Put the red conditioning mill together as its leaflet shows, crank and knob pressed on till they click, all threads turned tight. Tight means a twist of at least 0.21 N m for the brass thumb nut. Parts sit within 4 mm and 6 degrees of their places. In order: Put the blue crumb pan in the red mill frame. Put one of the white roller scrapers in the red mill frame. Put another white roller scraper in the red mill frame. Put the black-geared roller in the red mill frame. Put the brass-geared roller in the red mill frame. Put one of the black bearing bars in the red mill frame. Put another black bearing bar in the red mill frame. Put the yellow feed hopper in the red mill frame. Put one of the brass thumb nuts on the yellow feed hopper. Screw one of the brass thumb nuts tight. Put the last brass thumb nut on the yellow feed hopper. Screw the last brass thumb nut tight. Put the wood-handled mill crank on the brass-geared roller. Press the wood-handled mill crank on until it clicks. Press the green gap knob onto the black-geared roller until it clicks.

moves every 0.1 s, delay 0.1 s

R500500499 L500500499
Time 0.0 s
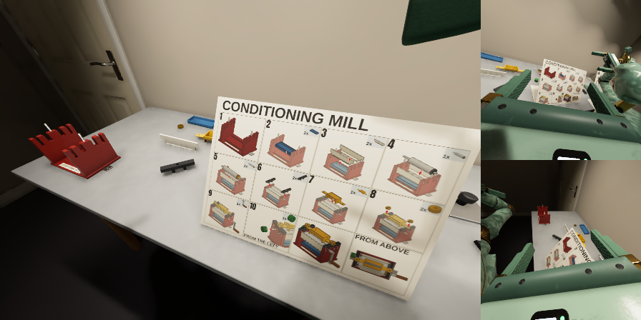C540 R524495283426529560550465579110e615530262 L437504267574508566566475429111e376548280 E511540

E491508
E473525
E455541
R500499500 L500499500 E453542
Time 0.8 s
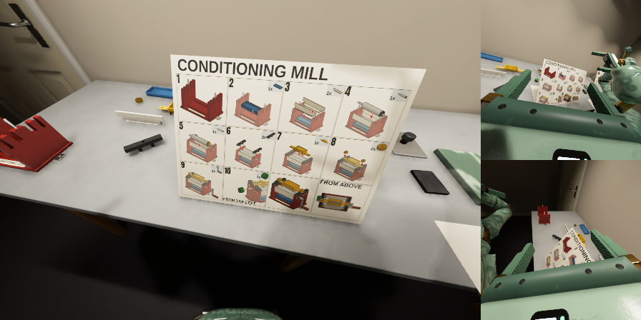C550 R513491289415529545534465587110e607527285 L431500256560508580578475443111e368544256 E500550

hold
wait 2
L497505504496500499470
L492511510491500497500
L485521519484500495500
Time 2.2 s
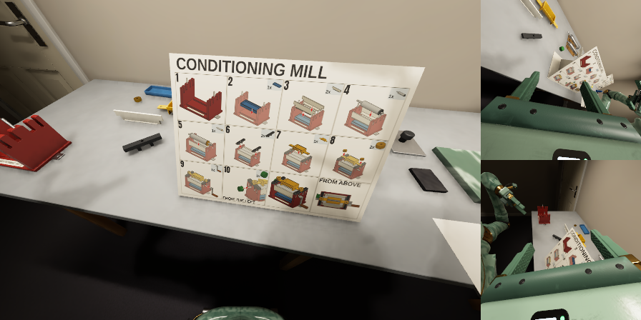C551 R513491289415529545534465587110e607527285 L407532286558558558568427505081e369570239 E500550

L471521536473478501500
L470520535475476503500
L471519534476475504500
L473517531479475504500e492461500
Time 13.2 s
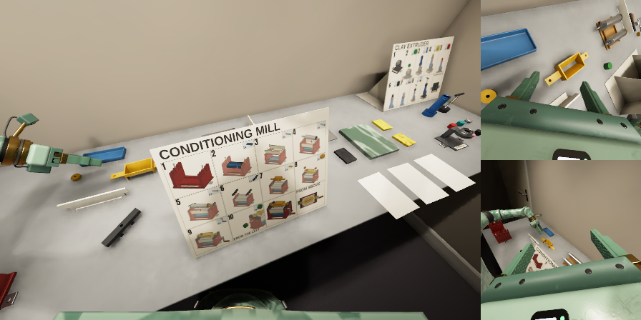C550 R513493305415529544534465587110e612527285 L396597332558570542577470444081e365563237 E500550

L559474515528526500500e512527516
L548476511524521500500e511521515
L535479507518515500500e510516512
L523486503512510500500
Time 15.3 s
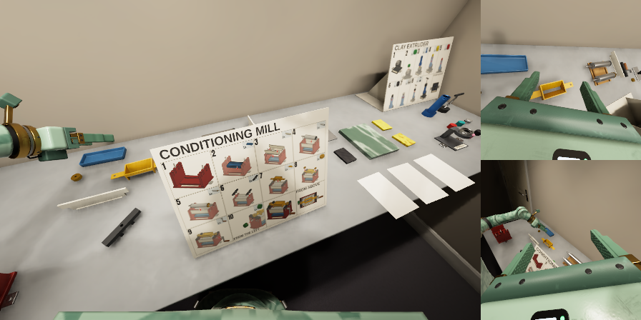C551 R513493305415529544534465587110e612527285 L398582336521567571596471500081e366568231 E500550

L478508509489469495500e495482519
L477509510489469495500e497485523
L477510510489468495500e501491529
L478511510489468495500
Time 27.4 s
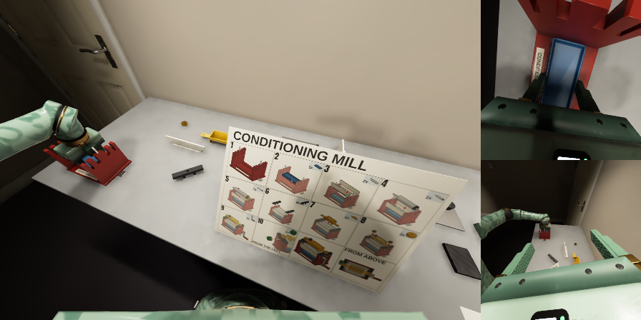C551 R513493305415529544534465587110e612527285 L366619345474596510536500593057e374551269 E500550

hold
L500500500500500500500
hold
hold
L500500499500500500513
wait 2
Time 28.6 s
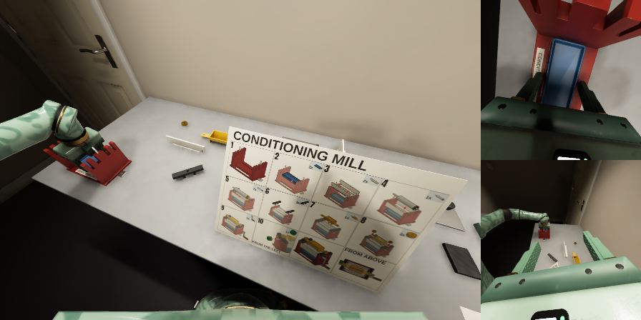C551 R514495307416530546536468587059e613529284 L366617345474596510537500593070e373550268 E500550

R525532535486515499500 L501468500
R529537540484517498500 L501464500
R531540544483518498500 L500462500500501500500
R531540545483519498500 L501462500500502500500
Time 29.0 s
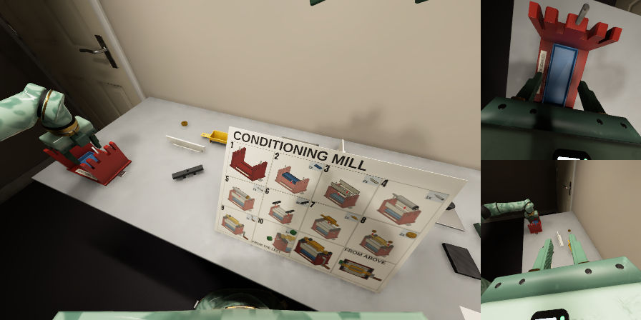C551 R525508323428542555554484583032e618534279 L366604345474596510537500593070e372544267 E500550

R531540544483520498500 L507466502502505500500
R532540543484520498500 L515471506504511500500
R532540543484521498500 L524478510507518501500
R532539543485521498500 L533484513510525501500
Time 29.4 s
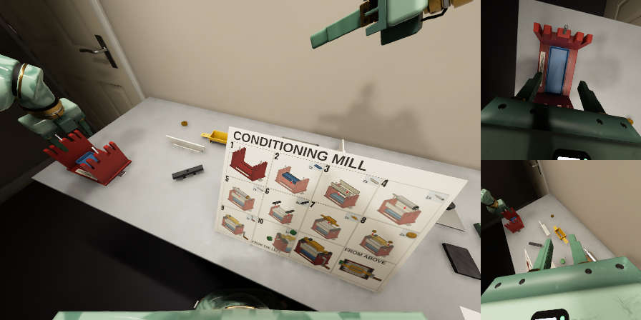C551 R538525342445558561575502566032e619536279 L371590347476595517548496588070e371541265 E500550

R532539542486522498500 L540487514512530500500
R532539541486522497500 L542488515512532499500
R534541530487522497500 L543489513512532500500
R538545512489521497500 L544491510512532500500
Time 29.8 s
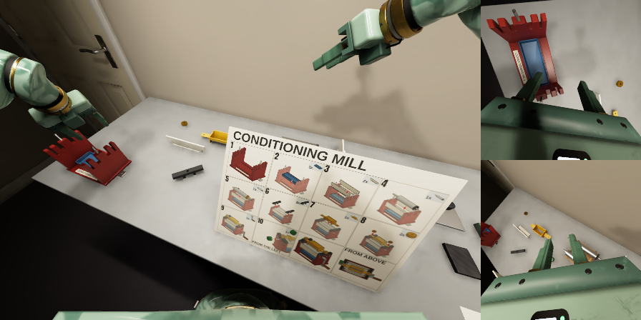C551 R552542359466572560592511539032e616538282 L387585353488590541580484558070e369542262 E500550

R542548495491521497500 L544492505513532499500
R543548487491520497500 L544493501513532499500e495501489
R542549485491520496500 L543496496513532500500
R542550485491520496500 L542499491513533500500
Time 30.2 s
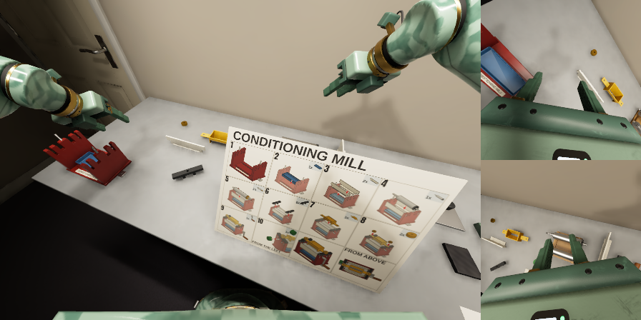C550 R569563358486581556599511508032e622543275 L405582355511582557597478513070e367542258 E500550

R542549484491520496500 L542501486513533499500
R543548484491520496500 L542503482512532499500
R541548485492519496500 L542504480512532499500
R537548487493517496500 L542504479512532500500
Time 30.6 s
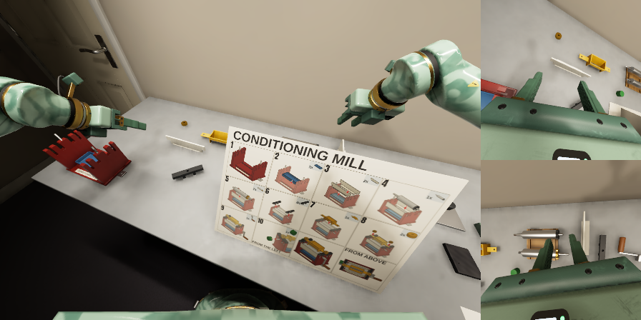C550 R587584352506588546597505478032e627548268 L423582348539571559591480464070e365544252 E500550

R527543492495512497500 L541504478513532500500
R515533498498506498500 L541505477513533500500
R505521501 L539505478512531499500
R501509502 L535505479510529499500
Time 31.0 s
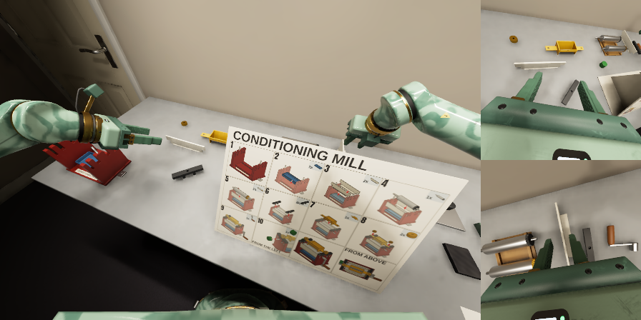C551 R596600349515591540593500464032e627552266 L440584339564561546564491424070e365547253 E500550

L529503483508523500500
L520502488506516500500
R499499499 L511501493503509499500
L504501497501504499500
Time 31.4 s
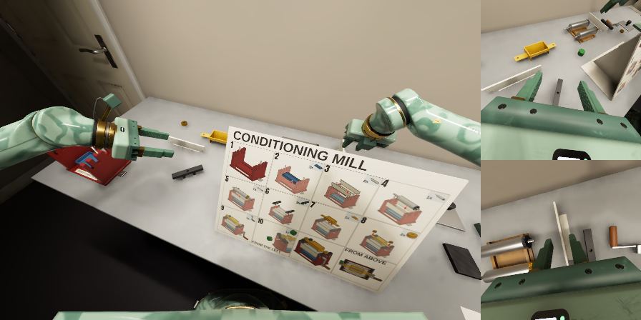C551 R597602350515590540593500464032e627552266 L451585332576557532539500408070e367550256 E500550

hold
hold
hold
R500504500
R500509501
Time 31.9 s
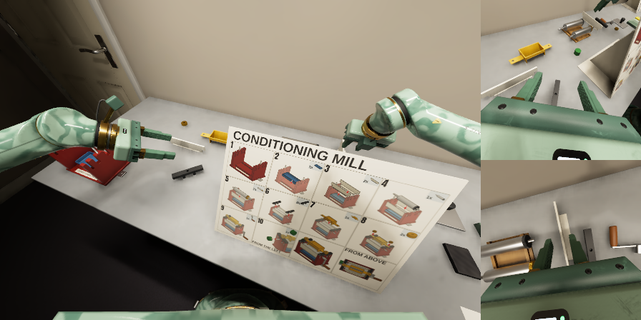C551 R596602350515590540593500464032e627552266 L452586332577556531537500407070e367550256 E500550

R500515501499500500500
R501520502
R501521503
R501519502500500499500
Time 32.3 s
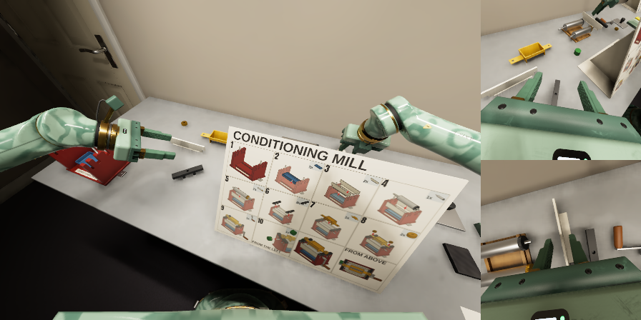C551 R597609351515591539593500464032e625556267 L452586332577556531537500407070e367550256 E500550

R501515502
R501512502
R501508501
R501504500
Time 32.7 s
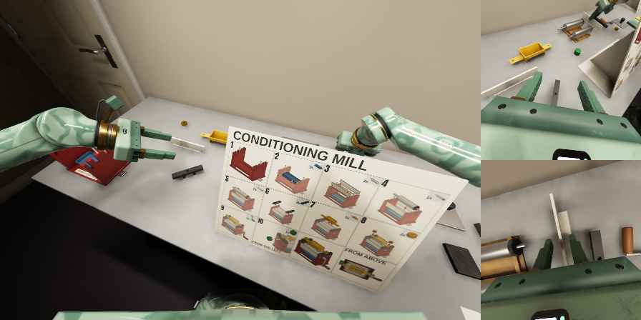C551 R597615352516591539593499464032e624558268 L452586332577556531537500407070e367550256 E500550

R500502500
hold
hold
R500499499500500500468
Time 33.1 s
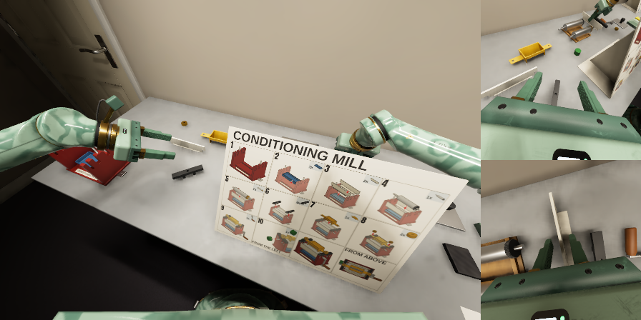C551 R597616352516591539593499464032e624558268 L452586332577556531537500407070e367550256 E500550

L500499499
hold
hold
hold
hold
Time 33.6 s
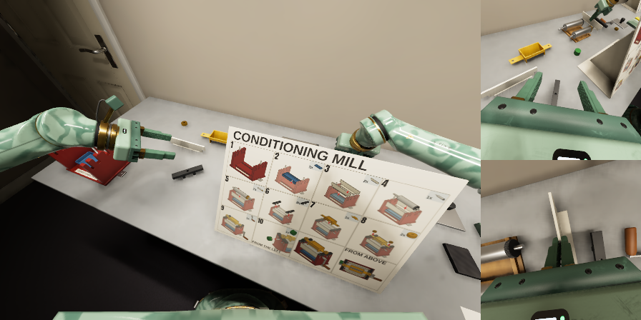C551 R597616352516591539593499464004e624558268 L452586332577556531537500407070e367550256 E500550

hold
hold
hold
R500498500
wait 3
R500495499 L489492502501499499500
R500488499 L477484505501497498500
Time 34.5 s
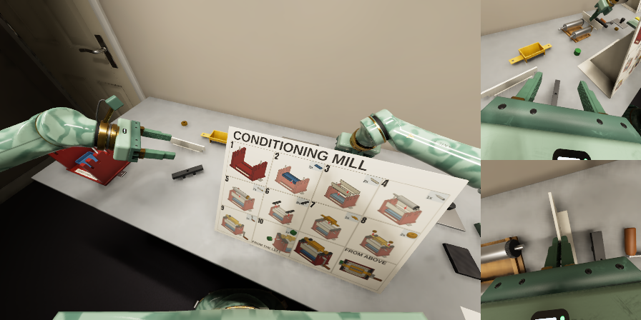C551 R597616352516591539593499464004e624558268 L451585332577556531537500407070e366549255 E500550

R498476498500498500500 L464476508502495497500
R495466497500496500500 L457470510503495496500
R489458494500491500500 L454468511503495495500
R483452490500486501500 L454468511502495495500
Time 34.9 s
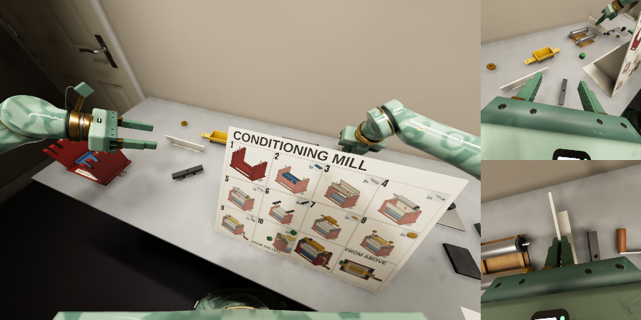C551 R596605351514591540595499468004e626553267 L436575336577551537543501410070e364545248 E500550

R478447487500482501500 L458472509502495495500
R475444485499480501500 L465475507502496496500
R474444484499479500500 L475483506502497498500
R474444483499478500500 L485489504501498499500
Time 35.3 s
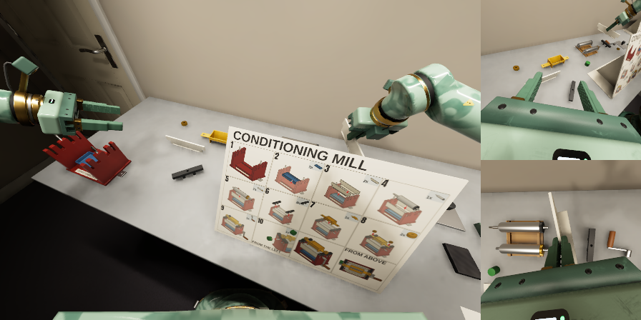C550 R586583345503591542600499494004e628545266 L419564340578545544549501413070e363543244 E500550

R473446483500477501500 L493495502
R471448481500477501500e498477503 L498498500
R468452479500477501500e496477505
R465455477499476501500e494482509
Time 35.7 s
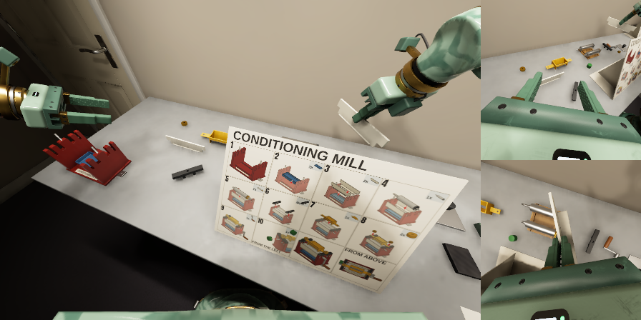C551 R575561338489591541596499527004e628536267 L416562341578544545550501413070e363543244 E500550

R463460475499474501500e491484512
R461463475500473501500
R461467474500474501500
R464474475499477501500
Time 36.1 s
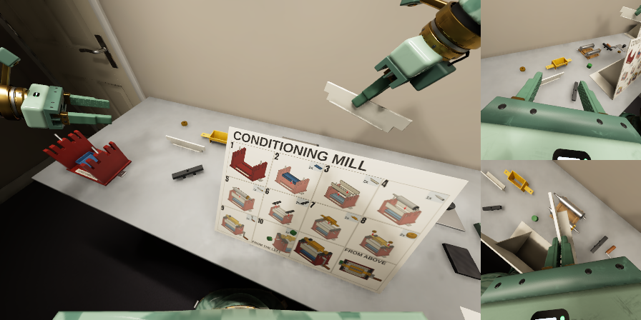C551 R559545327475591534580500560004e624529272 L416562341578544545550501413070e363543244 E500550

R473481481499483501500
R483488488500489500500
R492494494500494500500
hold
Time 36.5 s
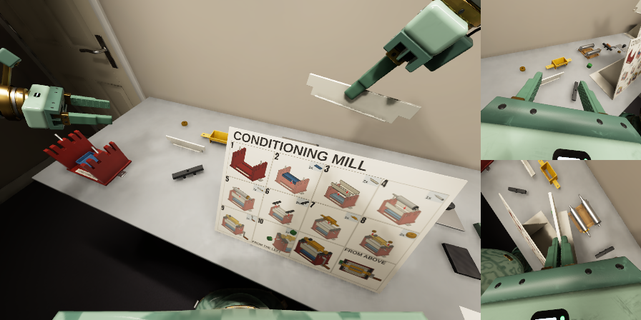C551 R550538320469591528565500576004e621526275 L416562341578544545550500413070e363543244 E500550

hold
hold
B500501501
B501506502
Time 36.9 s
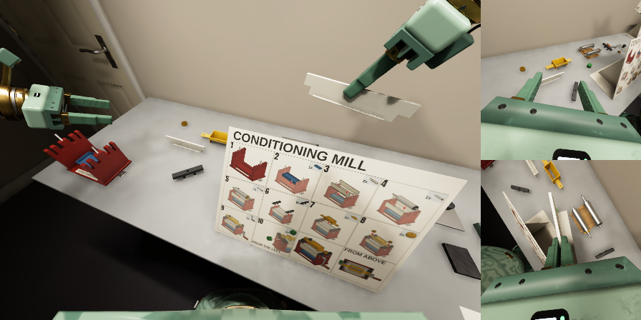C551 R549538320468591527565500576004e620526275 L416562341578544545550501413070e363543244 E500550

B503513504
B504520507
B505527509
B507533511
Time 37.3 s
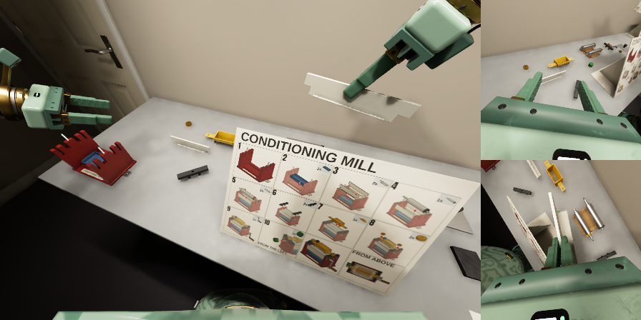C551 R549538320468591527565500576004e618526276 L416562341578544545550501413070e361543244 E500550

B508539513
B509545515
B509551516
B510556518
